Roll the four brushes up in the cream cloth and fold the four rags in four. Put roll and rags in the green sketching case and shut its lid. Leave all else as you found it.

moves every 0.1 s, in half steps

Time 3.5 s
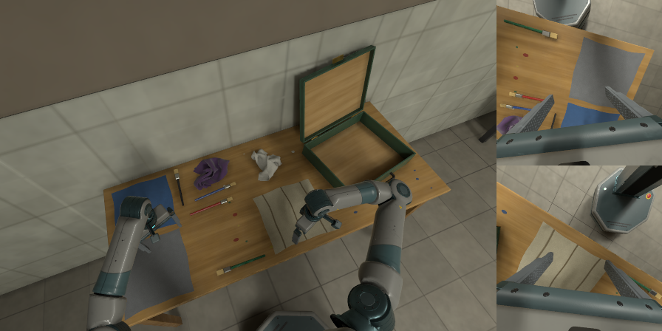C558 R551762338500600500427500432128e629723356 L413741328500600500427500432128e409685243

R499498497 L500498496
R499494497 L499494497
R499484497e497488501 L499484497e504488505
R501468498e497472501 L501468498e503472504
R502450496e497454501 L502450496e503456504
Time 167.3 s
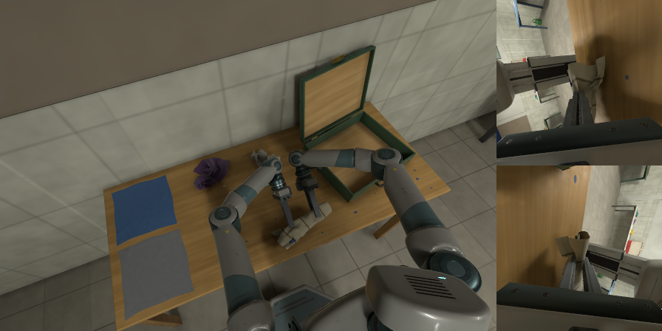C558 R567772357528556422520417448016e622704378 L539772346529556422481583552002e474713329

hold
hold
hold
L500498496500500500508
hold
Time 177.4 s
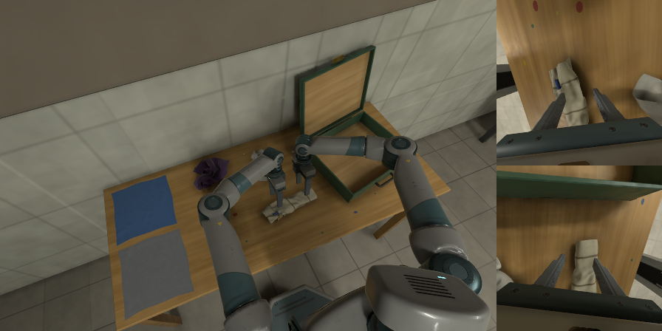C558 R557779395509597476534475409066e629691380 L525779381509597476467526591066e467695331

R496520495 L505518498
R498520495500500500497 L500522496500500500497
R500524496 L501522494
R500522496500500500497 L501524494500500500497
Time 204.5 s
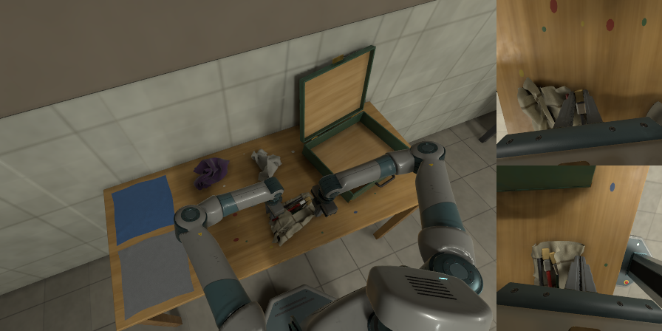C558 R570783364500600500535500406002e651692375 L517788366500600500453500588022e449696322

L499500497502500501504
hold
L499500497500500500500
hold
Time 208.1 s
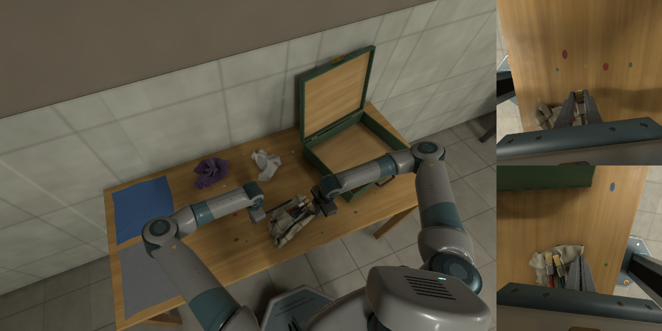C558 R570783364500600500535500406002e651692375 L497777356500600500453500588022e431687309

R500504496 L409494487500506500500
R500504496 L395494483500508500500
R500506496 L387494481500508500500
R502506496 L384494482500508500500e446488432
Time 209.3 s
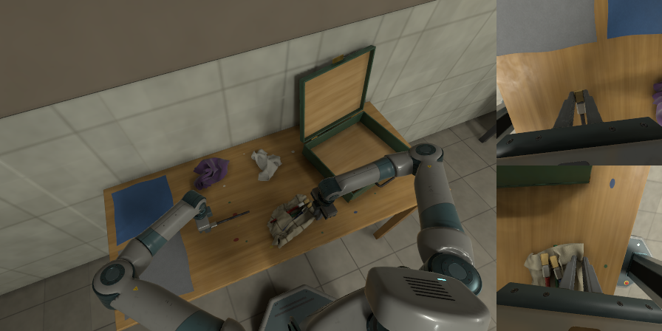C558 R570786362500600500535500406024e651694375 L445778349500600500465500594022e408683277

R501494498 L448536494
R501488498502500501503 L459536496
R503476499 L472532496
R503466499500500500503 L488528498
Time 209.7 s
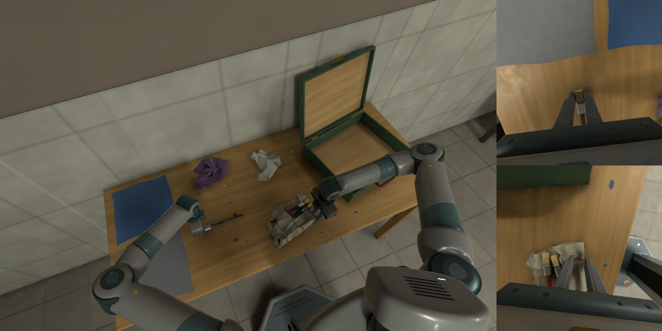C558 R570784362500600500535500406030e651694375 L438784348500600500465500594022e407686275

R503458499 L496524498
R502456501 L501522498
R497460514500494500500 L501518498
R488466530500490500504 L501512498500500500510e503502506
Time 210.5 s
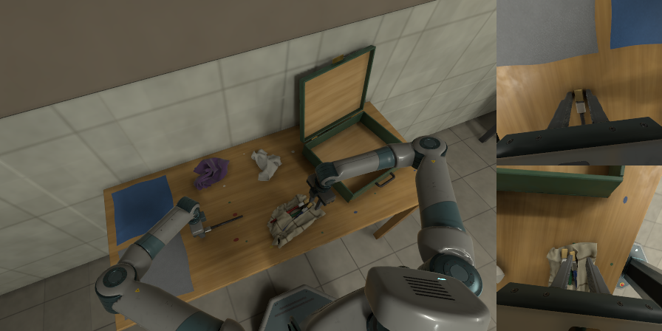C558 R566773373500600499545499411033e649686377 L438788348500600500465500594035e408687276

R475492541e467490509 L505458498
R477496533 L508450498
R478500527 L507446499
R483502523 L507450499
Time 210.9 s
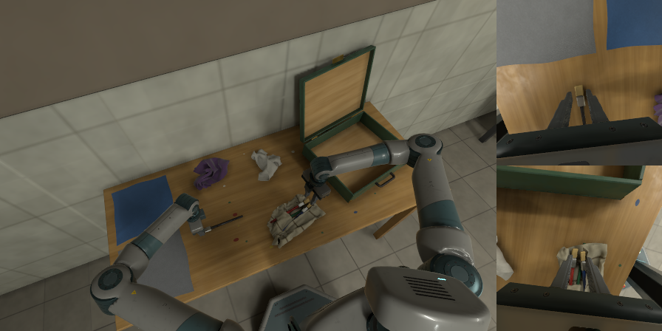C558 R562773378500600500548500412033e645685378 L439780348500600500465500594035e407684274

R487500516 L505466498
L504480497
hold
hold
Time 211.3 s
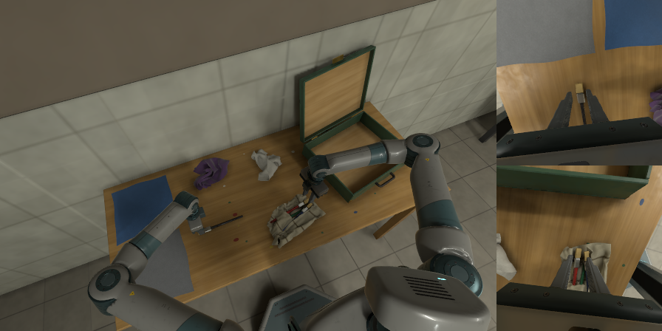C558 R561773380500600500548500412033e644685378 L439777348500600500465500594035e406682274

hold
hold
hold
R503500499 L503498499
R504500500 L504498500
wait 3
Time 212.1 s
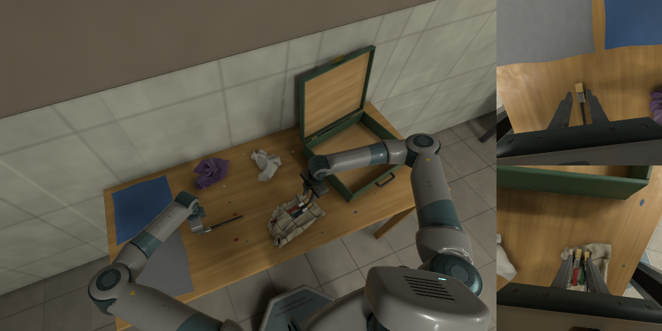C558 R561773380500600500548500412033e644685378 L439777348500600500465500594035e407682274

hold
R497500496 L528498499500500500497
R492500493500500500497 L556496501500500500492
R487500491 L591494504e523500549
R482502490 L614494508502500501495e532500563
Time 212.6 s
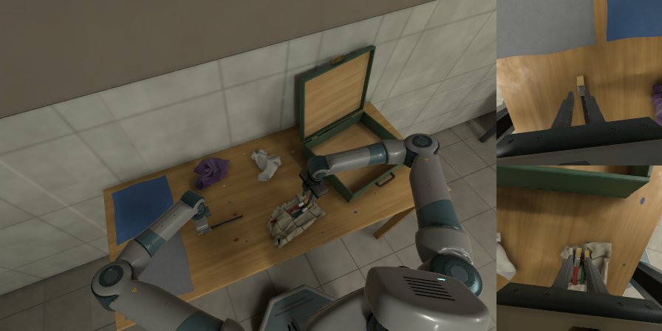C558 R560774380500600500548500412030e643686379 L446777349500600500465500594027e408683278

R481502489 L628494508e538504571
R479502488500500500497 L634494505500500500494e545506577
R479502488 L636492506e550508580
R479502488 L636492506500500500494e557510584
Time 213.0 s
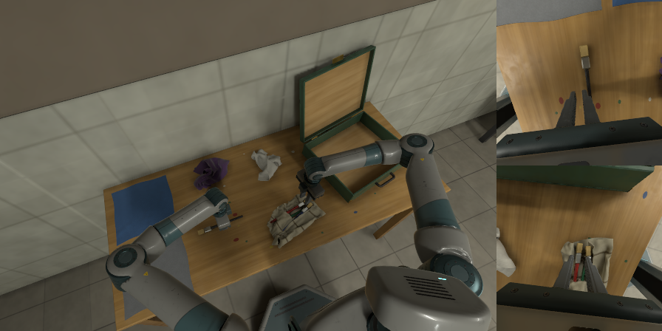C558 R556774378500600500548500412027e639686379 L468776351500600500465500594016e414683289

R479500488 L638492507e561510584
R479500488500500500496 L638494507e567510585
R479500488 L636494506e571512582
R479502488 L634494505501502498497e577510581
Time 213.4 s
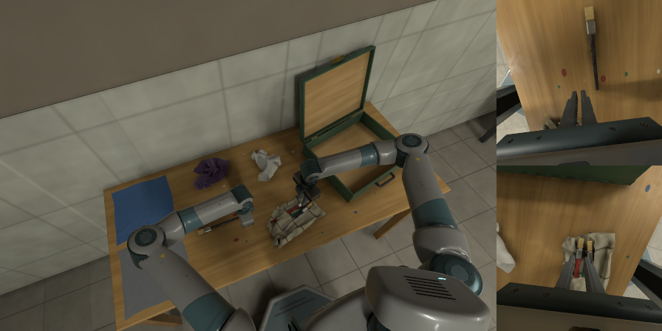C558 R553775376500600500548500412023e635687380 L490775352499600500465499594009e425684303

R479506488 L626498503
R477510487 L616504500499500497497
R478518486 L594518490
R478526486 L571530482
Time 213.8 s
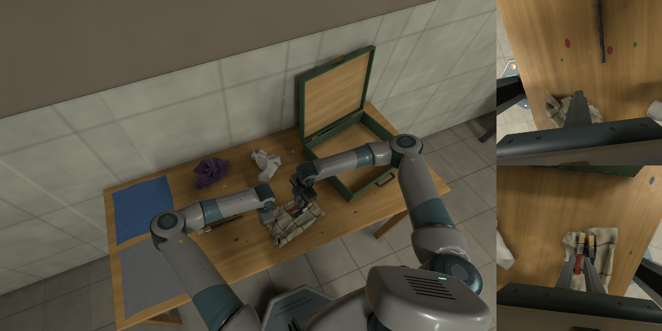C558 R549776375500600500548500412023e631688380 L510776353500600500465500594000e437687315

R483528489 L546536479500500500500
R489526492 L527534483
R494522494 L515528490
R497520496 L507526495
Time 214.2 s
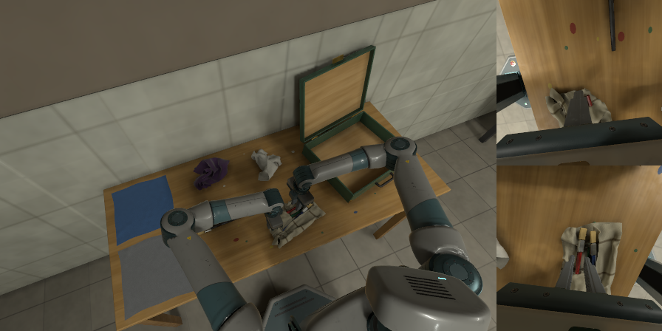C558 R547781373500600500548500412023e629692380 L516782350500600500465500594000e441691317

R499518497 L503524499
R501518498 L501522498
R501516498 L499522497
R501516498 L499522497
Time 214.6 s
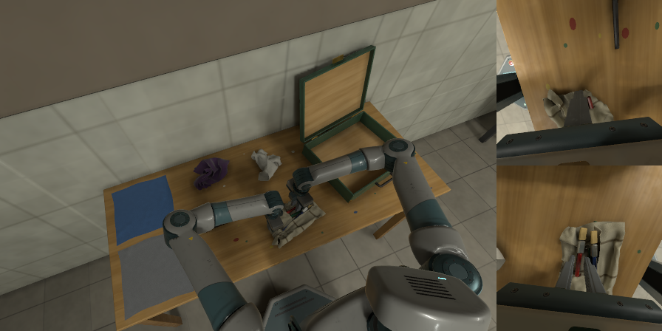C558 R547784373500600500548500412023e628694380 L516786350500600500465500594000e442694317

R499514497 L499520497
R499510497 L501516498
R499508497
hold
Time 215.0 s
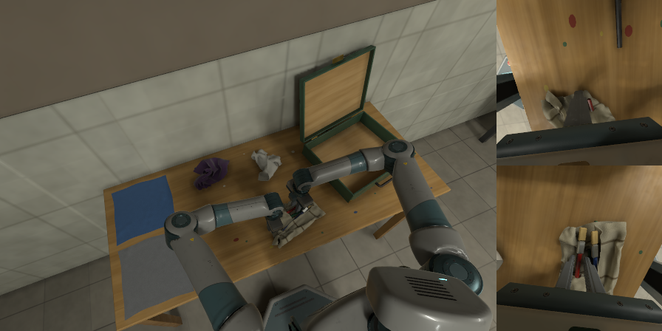C558 R547786373500600500548500412023e628694380 L516788350500600500465500594000e442696317

hold
R499508497500500500497
hold
R498508499502500501497
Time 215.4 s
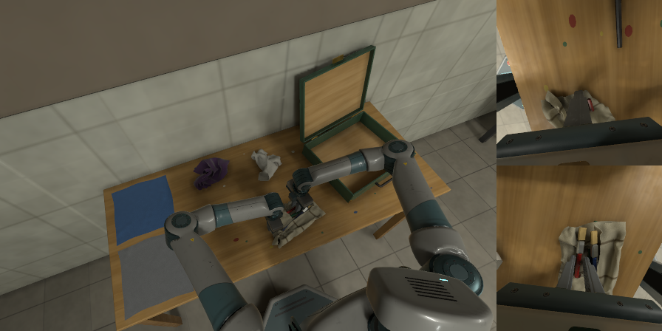C558 R547786373500600499548499412021e628695380 L516788350500600500465500594000e442696317

R497508501502500501497
hold
R498508499502500501497
hold
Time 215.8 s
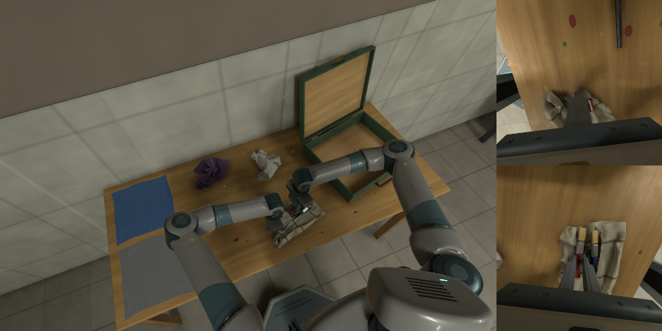C558 R547785374500600499548499412015e628694380 L516788350500600500465500594000e442696317

R499508497502500501497
hold
R500508496500502500497 L499504497
hold
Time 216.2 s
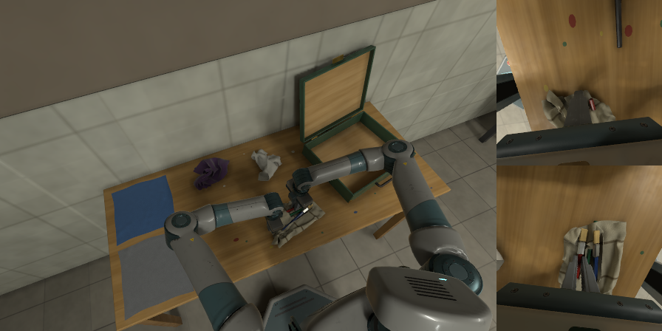C558 R547786374500600500548500412010e628695380 L516788350500600500465500594000e442696317

hold
R502504496501500498497
hold
hold
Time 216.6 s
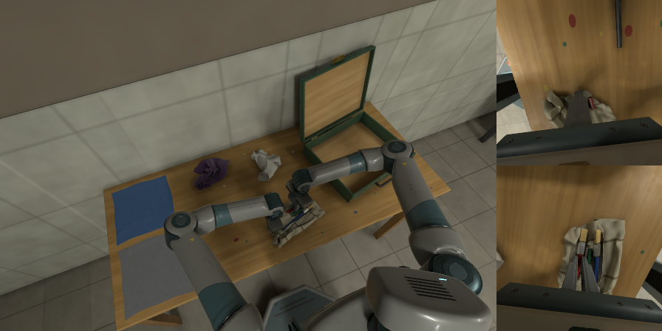C558 R546786374500600500548500412009e628695380 L516788350500600500465500594000e442696317

R502502496500500500500
hold
hold
R507502499
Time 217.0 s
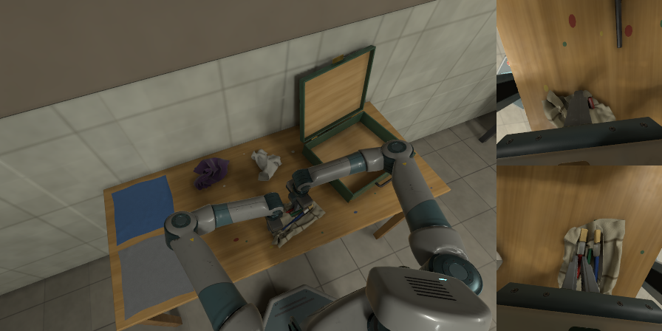C558 R546786373500600500548500412009e628695380 L516788350500600500465500594000e442696317

R511502501
R516500504
R520498509
R522498510
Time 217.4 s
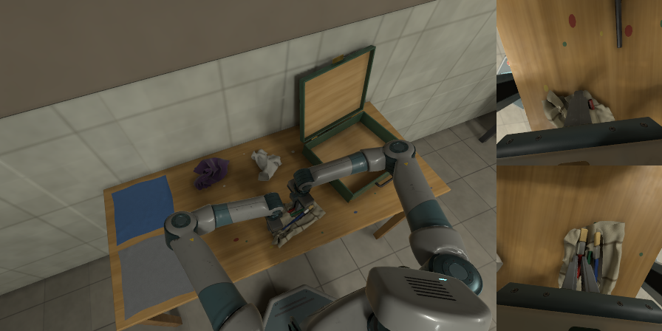C558 R548786374500600500548500412009e630695380 L516788350500600500465500594000e442696317

R524498511
R527496513
R533496516e529488498
R536496517
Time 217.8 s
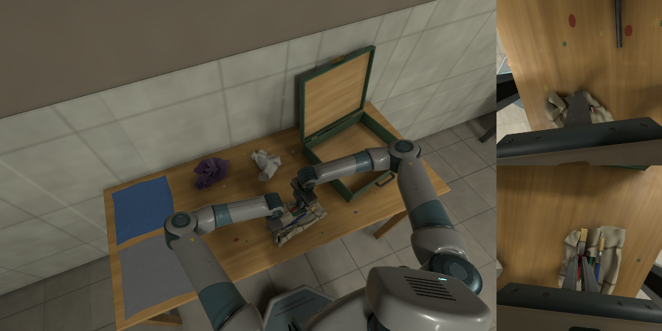C558 R552786376500600500548500412004e634694379 L516788350500600500465500594000e442696317

R538498518500500500497
R538498518
R529498514
hold
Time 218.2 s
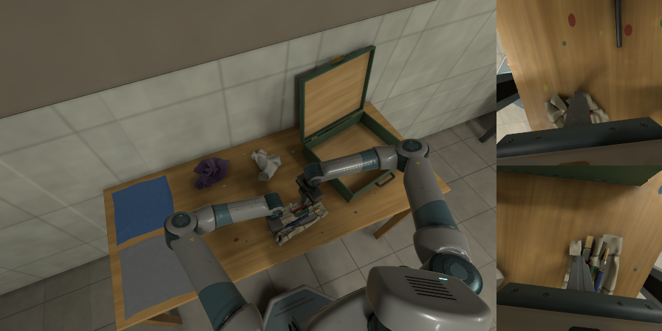C558 R558786380500600500547500412000e640692378 L516788351500600500465500594000e442696317

hold
hold
L499498497500500500500
hold
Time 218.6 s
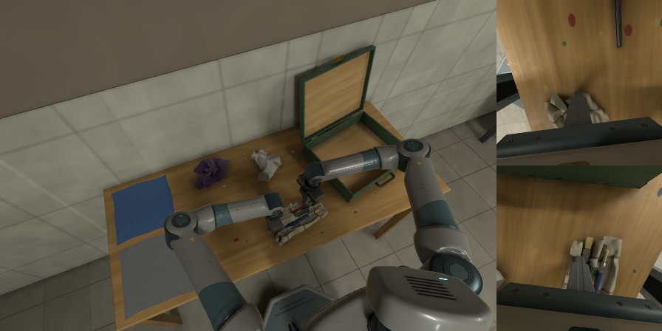C558 R559786380500600500548500412000e640692378 L516788351500600500465500594000e442696317

hold
hold
hold
R501492498500502500510
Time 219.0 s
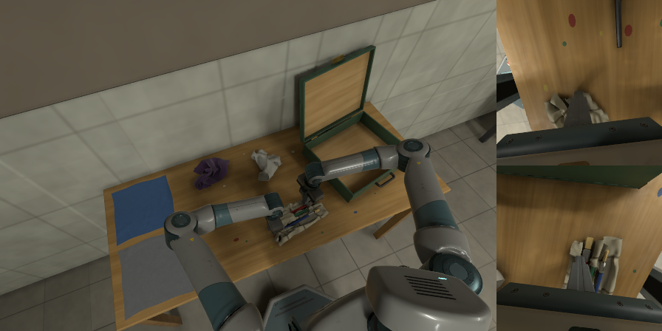C558 R559786380500600500548500412000e640692378 L516788350500600500465500594000e442696317

R502484496500504500500
R505472498500506500500
R510466499500508500505
R518470501
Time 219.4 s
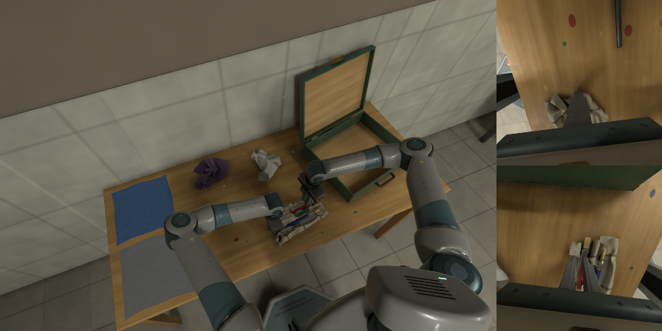C558 R560782380500600500544500410015e641690378 L516788350500600500465500594000e442696317

R529478502500506500505
R539488503
R548496508500502500504
R551500507
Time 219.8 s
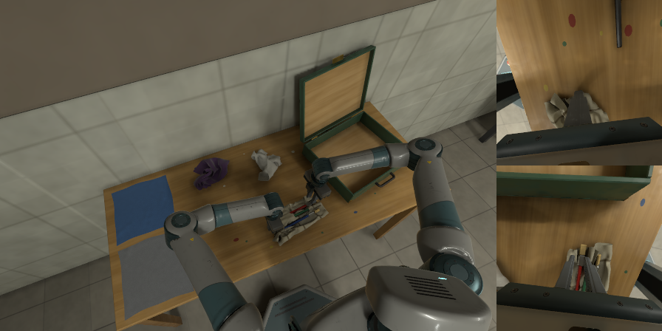C558 R566780381499600500543500410024e647689377 L516788350500600500465500594000e442696317

R551502507
R538506505
R526512503
R512516500
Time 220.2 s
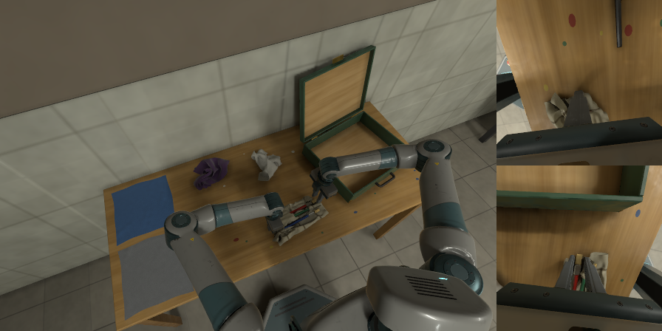C558 R573781382499600500543500410024e654689375 L516788350500600500465500594000e442696317

R505518498
R501520498
R499520497
R499520497
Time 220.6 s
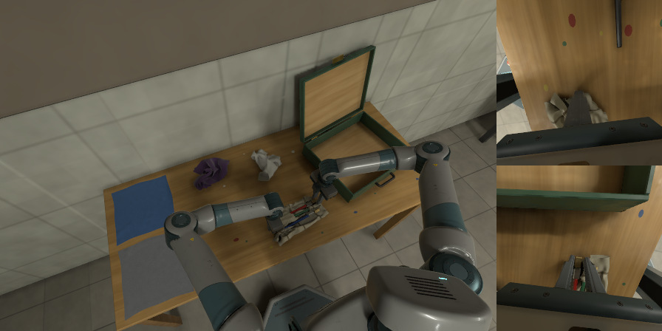C558 R573785382500600500543500410024e654691375 L516788350500600500465500594000e442696317

R499520497
R499516497e492504502
R499514497
hold
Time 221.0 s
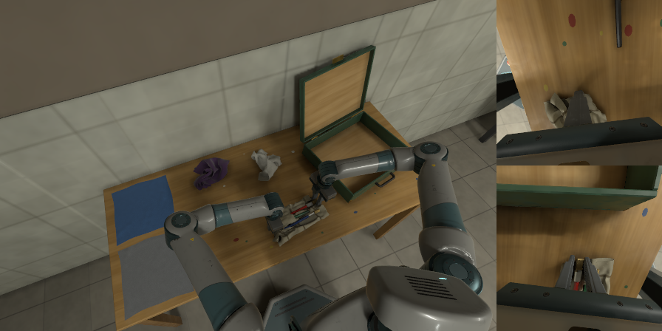C558 R573788382500600500543500410024e653692375 L516788350500600500465500594000e442696317

hold
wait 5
R498498499
hold
hold
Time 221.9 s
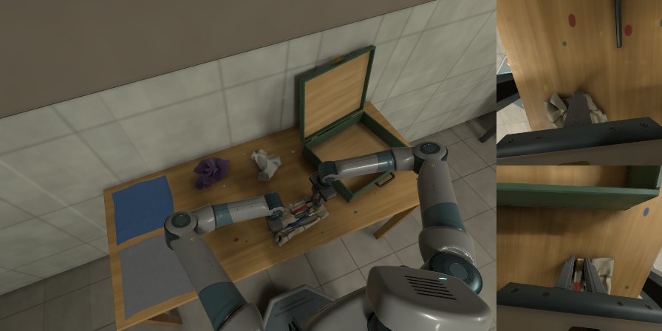C558 R573788382500600500543500410024e653692375 L516788350500600500465500594000e442696317

R499498497500500500490
R499498497500500500490
R499498497500500500490
R499498497501500498491
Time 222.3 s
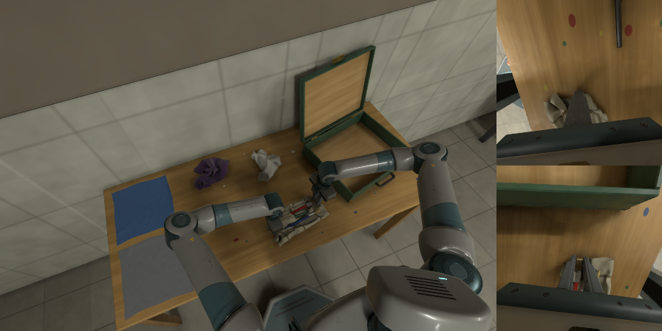C558 R573788382500600500543500410019e653692375 L516788350500600500465500594000e442696317

R499498497501500498491
hold
hold
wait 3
R503498499
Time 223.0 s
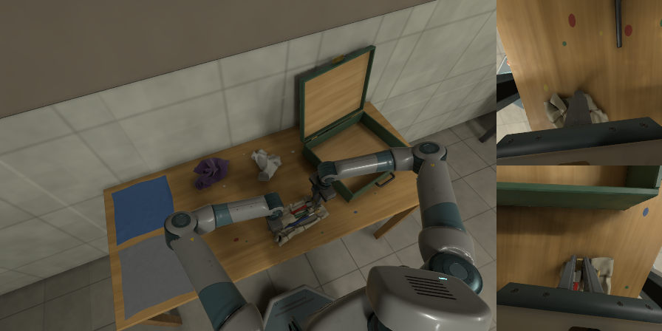C558 R573788382500600500543500410018e652692375 L516788350500600500465500594000e442696317

R504496500
R510494503
R513494505
R517494507
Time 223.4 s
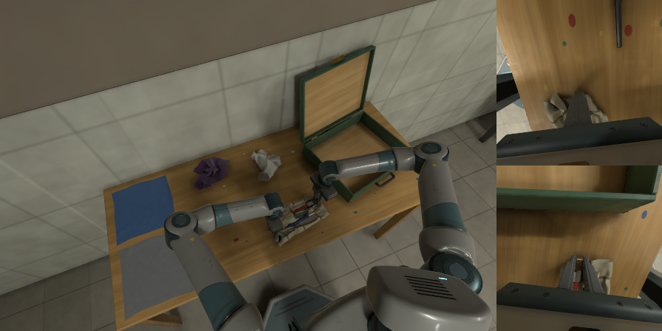C558 R574788383500600500543500410018e654692375 L516788350500600500465500594000e442696317

R518496508
R521496507
R523496508
R525496509
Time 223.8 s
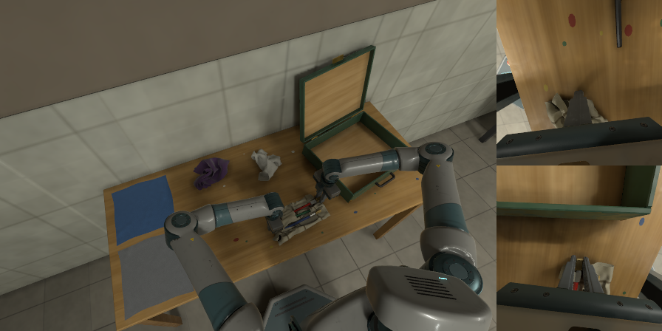C558 R578787385500600500543500410018e657691373 L516788350500600500465500594000e442696317

R525496509
R525496509
R523496508
R525496509
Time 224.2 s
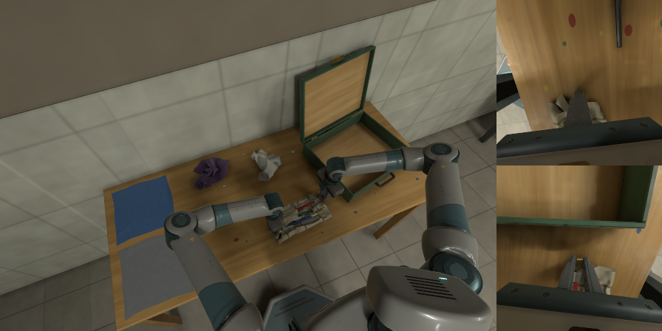C558 R582787387500600500543500410018e660691372 L516788350500600500465500594000e442696317

R525496509
R525496509
R522496510
R522498510
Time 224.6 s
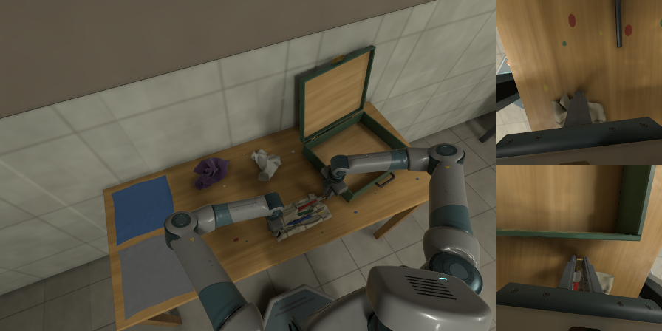C558 R586787389500600500543500410018e663690371 L516788350500600500465500594000e442696317

R522498510
R525498509
R525496509
R521496507
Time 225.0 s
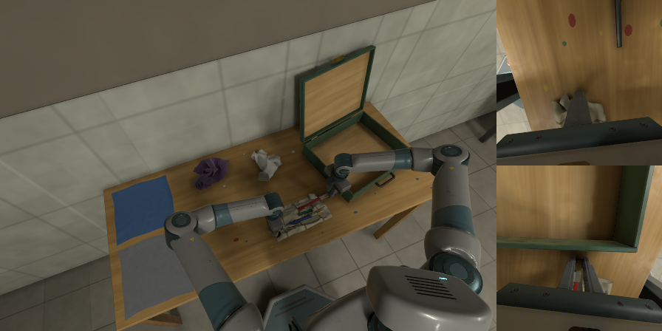C558 R590787391500600500543500410018e666690369 L516788350500600500465500594000e442696317

R517496507
hold
hold
R501498498
hold
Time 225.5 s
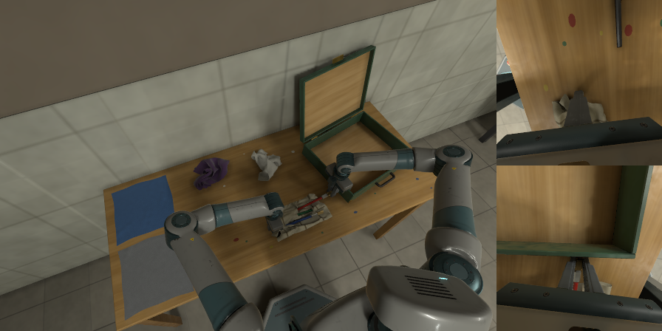C558 R592787392500600500543500410018e668689368 L516788350500600500465500594000e442696317

hold
R501488498502500496500
R501476498505500491500
R503462499509500484500e475476516
R504452500512500479500e466472520
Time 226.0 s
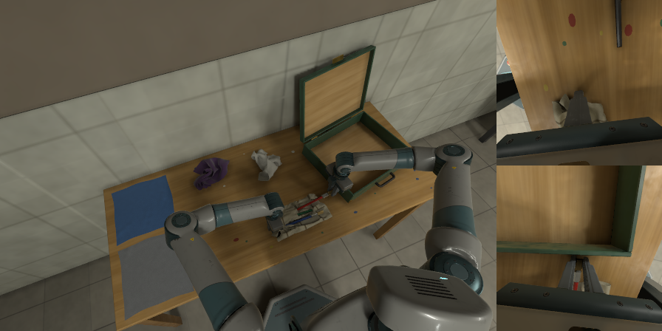C558 R592784392504600502543500410018e667688369 L516788351500600500465500594000e442696317

R504446500511500476500e462466523
R506444501511500476500
R506442501511500476500
R508442502512500474500
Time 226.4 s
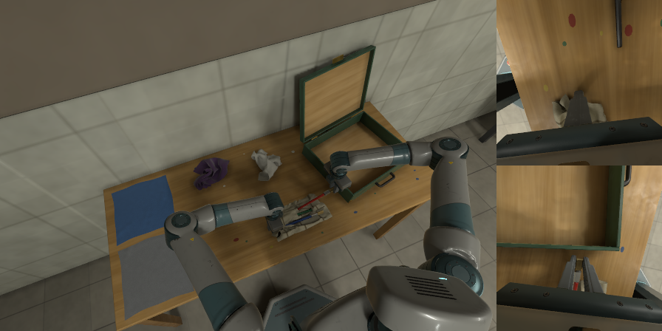C558 R593775392517598509543501410018e662682372 L516788350500600500465500594000e442696317

R508442502511500476500
R508442502511500476500
R508442502510500478500
R510442503509500480500
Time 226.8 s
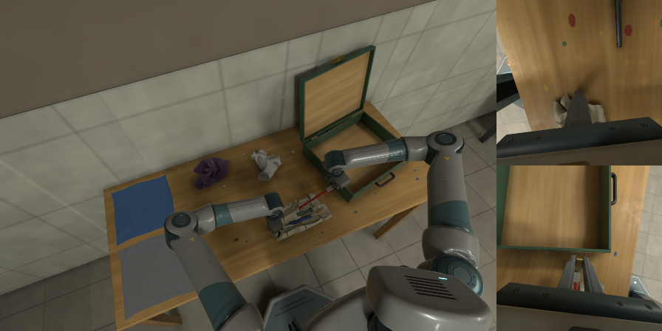C558 R595766393530594515543501410018e656677375 L516788350500600500465500594000e442696317

R518448505508500482500
R523454508507500488500
R526466510505500491500
R525476509
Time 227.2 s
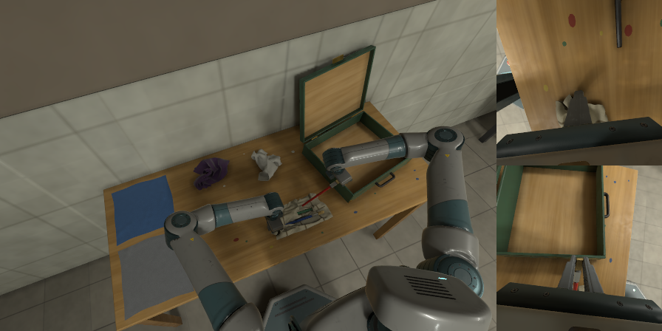C558 R598759394537591519543501410018e655673375 L516788350500600500465500594000e442696317

R518486505
R508494502
hold
hold
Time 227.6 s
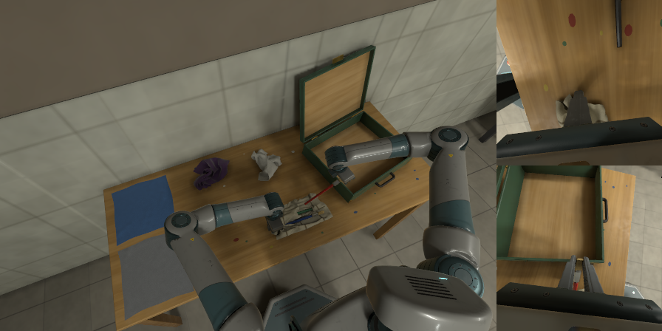C558 R600757396538591519543501410018e656673375 L516788350500600500465500594000e442696317

hold
R518498480497502505500
R538498459493504512500e566496472
R564498437490506522500e604500448
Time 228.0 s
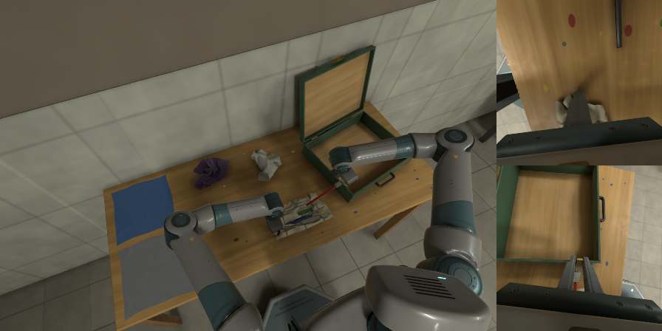C558 R604757392535592517542501409018e660673373 L516788351500600500465500594000e442696317

R582498422487506527500e634502425 L501498498
R594502417485508528500
R598508421485508528500
R602526435488508526500
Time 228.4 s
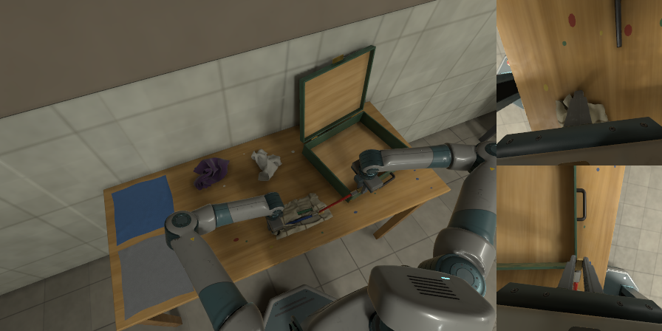C558 R619758380520598508538500408018e684673359 L516788351500600500465500594000e442695317

R607540451489506524500
R610548462491506520500
R611552468493506521500
R610554469494506519500
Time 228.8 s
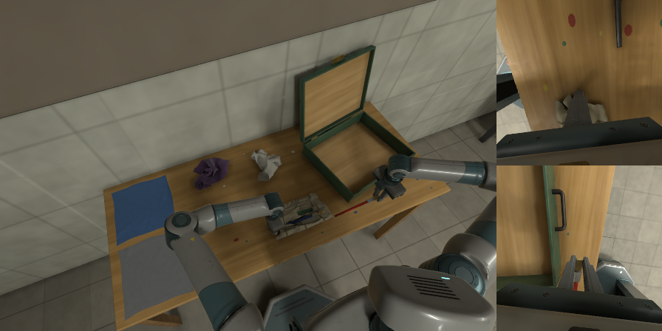C558 R637767374508600502535499406018e704677338 L516788351500600500465500594000e442696317

R606558474495506518500
R595568484497504514500
R580578496
R558576502
